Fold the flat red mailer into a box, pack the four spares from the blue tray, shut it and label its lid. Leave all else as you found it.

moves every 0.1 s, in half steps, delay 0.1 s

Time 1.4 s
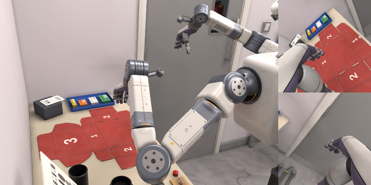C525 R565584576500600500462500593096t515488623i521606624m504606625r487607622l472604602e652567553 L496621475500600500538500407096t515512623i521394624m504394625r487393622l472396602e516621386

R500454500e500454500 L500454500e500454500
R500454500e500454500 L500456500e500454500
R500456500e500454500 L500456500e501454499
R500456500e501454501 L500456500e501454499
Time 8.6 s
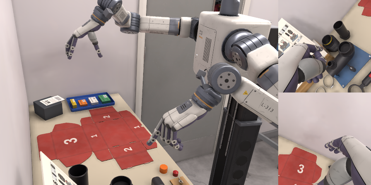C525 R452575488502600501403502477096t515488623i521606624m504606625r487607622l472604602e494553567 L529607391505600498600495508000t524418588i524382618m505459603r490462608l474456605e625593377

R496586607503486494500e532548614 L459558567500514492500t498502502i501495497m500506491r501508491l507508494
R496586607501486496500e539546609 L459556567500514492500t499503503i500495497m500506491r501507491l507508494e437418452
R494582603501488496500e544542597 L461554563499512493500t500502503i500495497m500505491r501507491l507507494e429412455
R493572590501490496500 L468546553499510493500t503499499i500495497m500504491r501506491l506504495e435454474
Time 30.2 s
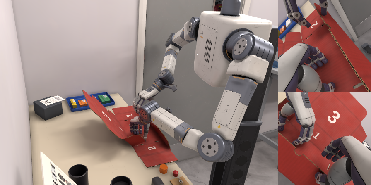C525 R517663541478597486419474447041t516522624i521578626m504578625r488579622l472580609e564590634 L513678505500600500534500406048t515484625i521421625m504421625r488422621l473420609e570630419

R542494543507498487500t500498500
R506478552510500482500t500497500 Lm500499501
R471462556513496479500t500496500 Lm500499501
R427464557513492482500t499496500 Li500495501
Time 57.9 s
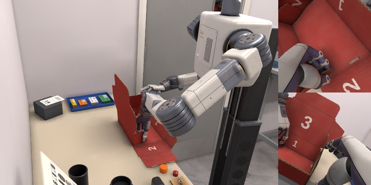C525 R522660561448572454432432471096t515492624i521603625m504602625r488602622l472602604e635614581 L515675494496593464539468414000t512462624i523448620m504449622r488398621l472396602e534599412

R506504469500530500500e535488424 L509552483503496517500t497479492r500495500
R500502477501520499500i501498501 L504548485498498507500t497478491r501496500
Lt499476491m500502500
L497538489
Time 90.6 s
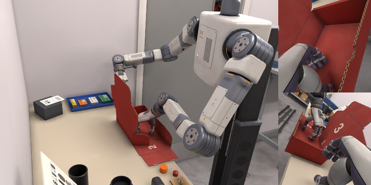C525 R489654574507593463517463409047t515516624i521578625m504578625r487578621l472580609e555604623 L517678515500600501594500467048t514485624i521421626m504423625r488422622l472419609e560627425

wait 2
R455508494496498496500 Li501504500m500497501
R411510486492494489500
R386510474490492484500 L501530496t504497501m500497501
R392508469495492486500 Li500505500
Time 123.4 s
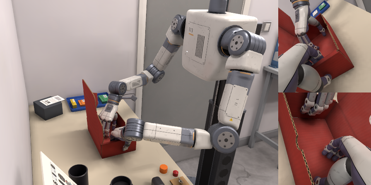C525 R474678512499600500460500408053t515513624i521581625m504581625r487581622l472583609e532630599 L491673475492598515542517411011t515464622i521438624m504437624r488437621l472436609e582631436

hold
hold
Lr501505498l501503499
hold
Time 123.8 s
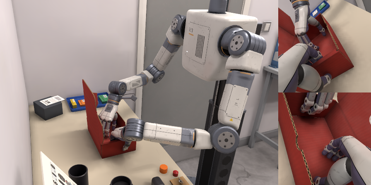C525 R474678512499600500460500408053t515513624i521581625m504581625r487581622l472583609e532630599 L492673475492598515542517411010t515463622i521439624m504438624r487438621l472437609e582631436

hold
hold
Lt502478491i500512496m501507498r500504499
hold
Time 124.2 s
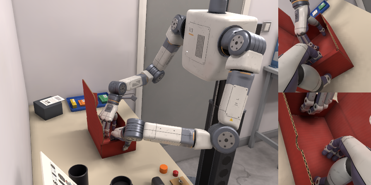C525 R474678512499600500460500408053t515513625i521581625m504581625r487581622l472583609e532630599 L492673475492599515542517411008t515463622i521440624m504439624r488439620l473438609e582631436

hold
Lt502479491m500505498r500503499
R503522506t500507500i500493500m500494501r500493500l500493500
R504502504500496497500t500512500i500488500m500488500r500488500l500488500 L496502504501504499500
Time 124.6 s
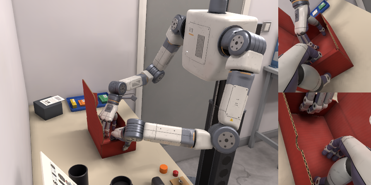C525 R474678512499600500460500408053t515513625i521581625m504581625r487581622l472583609e532630599 L492673475492599515542517411005t515461622i521442624m504441624r488440620l473438609e582631436

R508484500500488497500m500488500r500488500l500488500 L496502504501506499500
R519476490499470499500t500510500i500495500m500489500r500494500l500495500 L497502503500508500500l500502500
R527474476497454500500t500504500i500496500m500495500r500496500l500497500 L500502500500506500500t502480492i499511496m500506498
R533484471497444500500t500501500i500498500m500499500 L501502499500506500500i499512495l500502500
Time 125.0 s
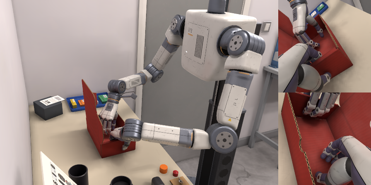C525 R476675511500600500472500404028t515525625i521569625m504568626r487569622l473571609e528627601 L491673475493599516538517409004t516460622i521441624m504441624r488441620l473439609e581631435

R532490469497442500500t501513496i500491498m500496498 L500502500500506500500t502480492i499513495m501507498l500502500
R532492469497440500500t500501500i500499500m500499500 L500504500500508500500
R532492469497440500500 L500504500500508500500t501479491i499515494l501502499
R532492469496442499500 L500504500500508500500
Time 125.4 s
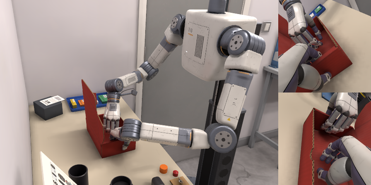C525 R482673506500600499505498400017t515532623i521563624m504565625r487566622l473569609e522625599 L491673475494599516535517408004t516460622i521441624m504442625r488441620l472441609e580630435

R529498472496446499500m500501500 L500504500500506500500
R519516482499466499500
R509534492
R503546500500498500500
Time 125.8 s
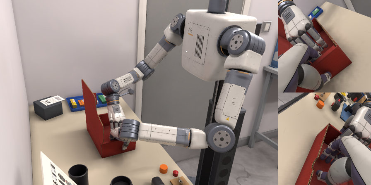C525 R487672501501600497539496408024t515527625i521566625m504566625r487566622l473569609e516623593 L491673475494599516531517407004t516460622i521441625m505442625r488442620l473442608e578630435

R499544501
R499528501
Lt500479491m500507497r500501500l500499501
L500504500
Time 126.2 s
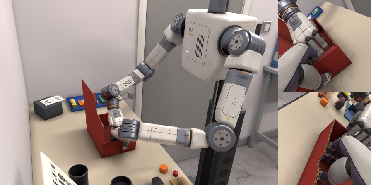C525 R487677501501600496540496408024t516527624i521566625m504567625r487566622l473569609e517624591 L491673475494599516531517407004t516460623i521441624m505442625r488442620l473442608e578630435

Rt498500500
Ri500502500
Ri500509500
R501522501i499513501
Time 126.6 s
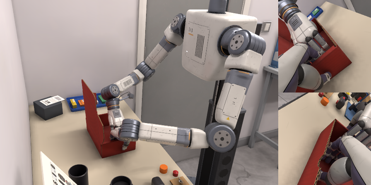C525 R487677501501600497540497408025t516527624i521568625m504567625r487566622l473569609e516624591 L491673475494599516531517407004t516460623i521441625m504442625r488442620l473441609e578630435

Ri500513501
Ri501513500
Ri502513500
Ri502513499 Lt499480491
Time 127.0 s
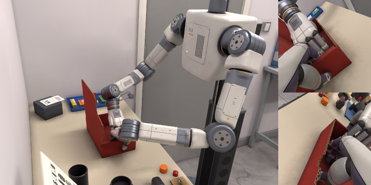C525 R487678501501600497540497408034t516527624i521585626m504567625r487566622l473569609e516624591 L491673475494599516531517407004t516460623i521441625m504442625r488442620l473441609e578630435

Ri501513498
Ri501513497
Ri501513497
Ri501513496
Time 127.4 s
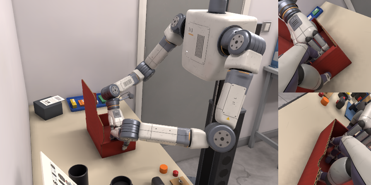C525 R487678501501600497540497408044t516527624i523605623m504567625r487566622l473569609e516624591 L491673475494599516531517407004t516460623i521441625m504442625r488442620l473441609e578630435

Ri501513495
Ri501511495
Ri501509495
Ri501507495
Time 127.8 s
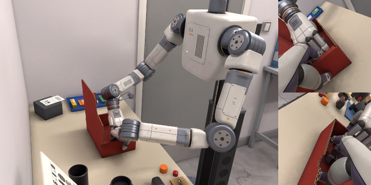C525 R487678501501600497540497408051t516527624i524619618m504567625r487566622l473569609e516624591 L491673475494599516531517407004t516460623i521441625m504442625r488442620l473441609e578630435

Ri500507495
Ri501509494
Ri501510493
Ri501507494
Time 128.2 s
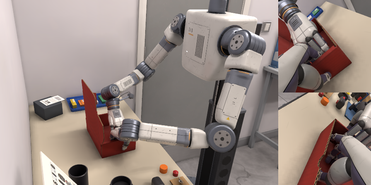C525 R487678501501600497540497408056t516527624i525630611m504567625r487566622l473569609e516624591 L491673475494599516531517407004t516460623i521441625m504442625r488442620l473441609e578630435

Lt499485494i500512496m500506498r500501500
Ri500504496 L500502500504502501500t499495498i500504499m500502499r500501500
Ri500505495 L500502500508502503500t500501500i500499500m500499500r500499500l500499500
Ri500507494 L500502497513500502500t500503500i500497500m500497500r500496500l500496500
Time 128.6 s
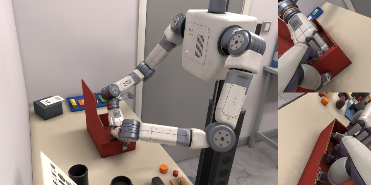C525 R487678501500600497540497408056t516528624i526632608m504567625r487566622l473569609e516624591 L491673475493598517531518407005t516461623i521440625m504441625r488442620l473441609e578630435

Ri500509492 L500498497514500503500t500504500i500495500m500495500r500494500l500494500
Ri500510491 L499478496t500520501i500482500m500487500r500488501l499484500
L500456494t500521501i500484500m500487500r500484501l499485500
L500440492t500515501i500491500m500488500r500489501l500488500
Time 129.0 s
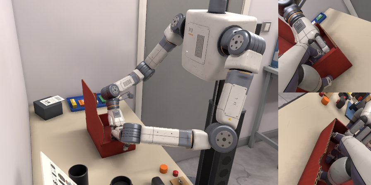C525 R487678501500600498540498408056t516530623i525634607m504567625r487566622l473569609e516624591 L492671476492597524530526408030t515474624i521427625m504431625r488432621l472429609e580630435

L500440492r500493500l500494500
L499444487492494497500
L500454483479488495500t500501500
L503468477465482492500m500499500
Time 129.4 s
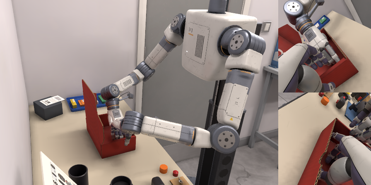C525 R487678501500600497540497408055t516531623i525636606m504567625r487566622l473569609e516624591 L493658473492598518534519408047t515484624i521423625m504423625r488422621l472420609e580628430

L505482476461480491500
L502494482470486492500
hold
hold
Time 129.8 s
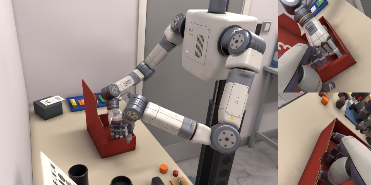C525 R487678501500600497540497408055t516531623i525636606m504567625r487566622l473569609e516624591 L494656469496600498543500410047t515484624i521423625m504422625r488422621l472420609e579626427

hold
hold
hold
L497502497
L496504496
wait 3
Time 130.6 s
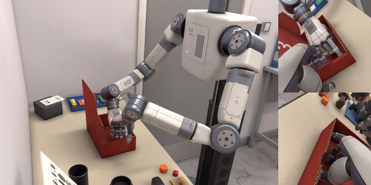C525 R487678501500600497540497408055t516531623i525636606m504567625r487566622l473569609e516624591 L493656469496600498543500410047t515484624i521423625m504422625r488422621l472420609e579626427

L496508499
L494514497
L494524497
L497530497
L499534499
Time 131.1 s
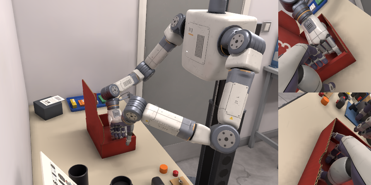C525 R487678501500600497540497408055t516531623i525636606m504567625r487566622l473569609e516624591 L493658469496600498543500410047t515484624i521423625m504422625r488422621l472420609e579626427

L499536499
L499546496i500498501
L500554494m500498502
L502554493m500496503
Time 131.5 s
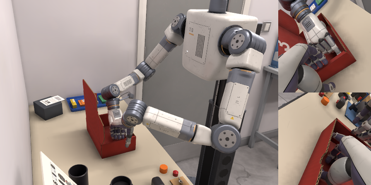C525 R487678501500600497539497408055t515531623i524636606m504566625r487566622l473569609e517624591 L492660469494600500543503410044t515484624i521425624m504425623r488422621l472420609e580627428

Li500494502
L502552490i500493502m500493504
Li500491502m500492504
Li500490503m500491505
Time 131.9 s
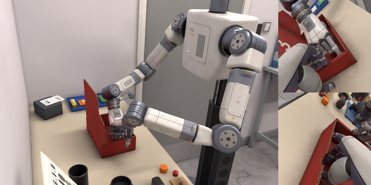C525 R487678501500600497539497408055t514531623i524636606m504566625r487566622l473569609e517624591 L492661470492600502542505410043t515484624i521427624m504426623r488422621l472420609e580627428

R497510500t500498501i501502498 Lm500490505
R493492504500496497500t501500500i501500500 Li500489502m500489505
R481482512500508497500t500499500i500501499m500501500r500501500l500501500 L502542490i500488502m500489505
R467480521500534497500t500498500i500498502m500502500r500502500l500502500 L503524492m500489505
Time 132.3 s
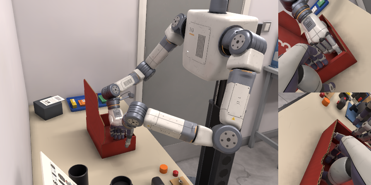C525 R487676502500600497539497408055t514531623i524636605m504567625r487567622l473569609e516624592 L492660469492600502542506409046t515484624i521424625m504424624r488422621l472420609e580627428

R460492528501556499500t500489501i498481513m500511500r500510500l500511500e532506536 L502506493i499489501m500490505e493500504
R461498529504564499500t501488501i498474516r500510500 L500488497i500497500
R464498529503564500500t501489501i498473513r500508500 L503478486500496497500i500506499m499491504
R466498528503566500500i499473508 L508472468513490504500i500508499m499498501
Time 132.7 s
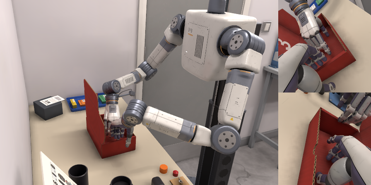C525 R480675507501600499506499400060t515521624i522614619m504577625r487576622l473579609e521625598 L493659469495600500543502410055t515484624i521415627m504415628r488422621l472420609e580627428

R468502528503562500500i499477504 L515478446525484512500i500506499m500506497
R471512525503556500500t500498500i499482502 L519488437534480515500m500508497
R477524517503540500500i500487500 L519498431535480516500
R489540508501522501500i500490500 L519500428537480518500m500502499
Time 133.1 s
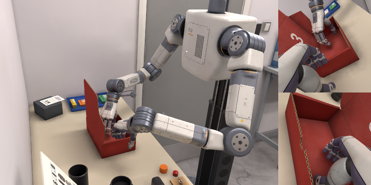C525 R474676512501600500467500406051t515516624i521586625m504578625r487578622l473580609e527627601 L495655459487598516551521417048t515484624i521422625m504421626r488422621l472420609e589627425

R496538501501508501500 L515502441530482513500
L508502468
Rt500504500m500499500
Rt501510500i500496500m500498500
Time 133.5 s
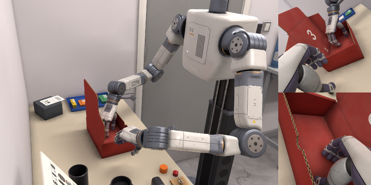C525 R473678512500600500461500408049t515514624i521579625m504577625r487578622l473580609e530628600 L498654450477593530556538427048t515484624i521422625m504422625r488422621l472420609e599628425

Rt501516499i500493500m500497500
hold
Rt501513499m500499500
Rt501507499i500494500m500501500
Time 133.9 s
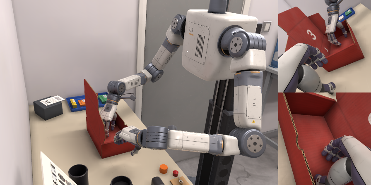C525 R473678512500600500461500408042t515519624i521578625m504574625r487578622l473580609e530628600 L498654451477593530556537426048t515484624i521422625m504422625r488422621l472420609e599628425

Rt500502500i500497500m500502500 L494502500
Rt500499500m500502500 L496502501
Rt500498500i499500500m500502500
Rt500497500
Rt500497501
Rt500496501i500501500
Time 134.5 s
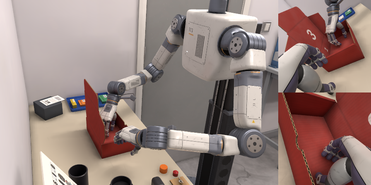C525 R473678512500600499461499408040t515521623i521576625m504576625r487578622l473580609e530628600 L498654451477593530556537426048t515484624i521422625m504422625r488422621l472420609e599628425

Le502488479
Le505472453
Rt500495501 Le507458438
Le504454438
Le499452442
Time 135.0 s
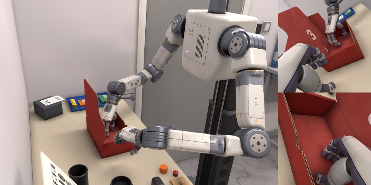C525 R473678512500600500461499408040t515521623i521576625m504577625r487578622l473580609e530628600 L498654451477593529556537426048t515484624i521422625m504422625r488422621l472420609e600621415

Rm500501501 Le498460452
hold
hold
hold
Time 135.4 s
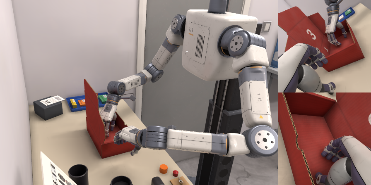C525 R473678512500600499461499408040t515521623i521576625m504576625r487578622l473580609e530629600 L498655451477593529556537426048t515484624i521422625m504422625r488422621l472420609e600616409

L461506477508504500500
L427510454517506497500
L403510443520506497500
L406508452516506496500
